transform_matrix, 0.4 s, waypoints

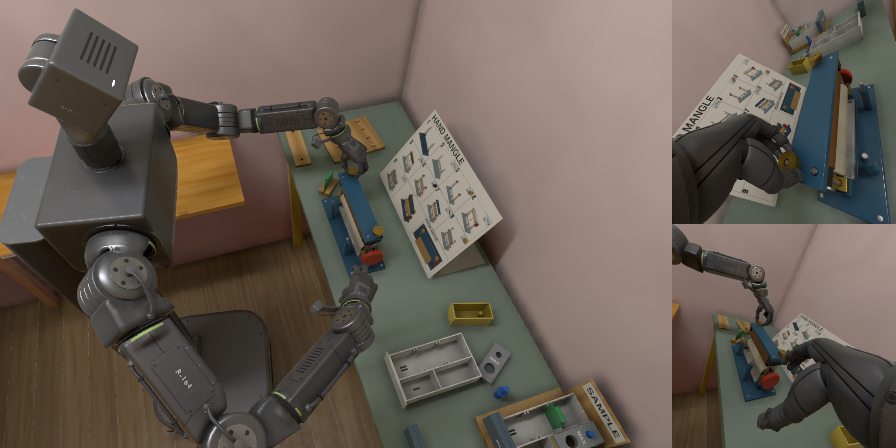R 483 -120 1093, -10 42 -90, 56 77 30, 67, tips 13 0 105, 20 79 106, 5 79 106, -8 34 55, -18 33 50. L 562 281 1023, 1 -1 -100, -81 59 -1, 21, tips 15 -21 104, 20 -55 105, 3 -55 106, -9 -36 47, -18 -35 42. Base. Camera 353 -565 2050, 11 54 -83, 99 -14 3
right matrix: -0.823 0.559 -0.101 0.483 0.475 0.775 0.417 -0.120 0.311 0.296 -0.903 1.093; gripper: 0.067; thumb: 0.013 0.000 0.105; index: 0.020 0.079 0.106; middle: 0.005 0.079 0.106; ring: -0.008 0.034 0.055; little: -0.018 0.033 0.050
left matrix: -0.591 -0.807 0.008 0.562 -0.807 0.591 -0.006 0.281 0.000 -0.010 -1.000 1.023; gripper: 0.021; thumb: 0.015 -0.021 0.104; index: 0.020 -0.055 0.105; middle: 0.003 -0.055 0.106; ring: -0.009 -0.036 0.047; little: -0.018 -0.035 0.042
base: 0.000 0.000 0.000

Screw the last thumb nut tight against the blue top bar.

right matrix: -0.823 0.559 -0.100 0.483 0.475 0.775 0.417 -0.120 0.311 0.296 -0.903 1.093; little: -0.018 0.033 0.049
left matrix: -0.596 -0.803 0.006 0.562 -0.803 0.596 -0.006 0.281 0.001 -0.008 -1.000 1.022; gripper: 0.034; thumb: 0.013 -0.013 0.103; index: 0.020 -0.064 0.105; middle: 0.003 -0.065 0.105; ring: -0.009 -0.035 0.049; little: -0.018 -0.034 0.044
